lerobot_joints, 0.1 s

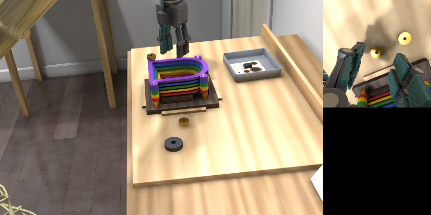R joints 134 18 43 93 -46 -66 20, 777 -55 92, 0 0 -100, 45 -89 0, 50. Torso joints 480. Camera 277 -1131 640, 32 78 -54, 90 -42 -8
{"j1.pos": 133.8, "j2.pos": 18.4, "j3.pos": 43.3, "j4.pos": 92.7, "j5.pos": -45.7, "j6.pos": -66.3, "j7.pos": 19.8, "grip.pos": 45, "t1.pos": 479.6}

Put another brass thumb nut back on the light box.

{"j1.pos": 133.8, "j2.pos": 18.5, "j3.pos": 43.2, "j4.pos": 92.7, "j5.pos": -45.7, "j6.pos": -66.2, "j7.pos": 19.9, "grip.pos": 45, "t1.pos": 479.5}
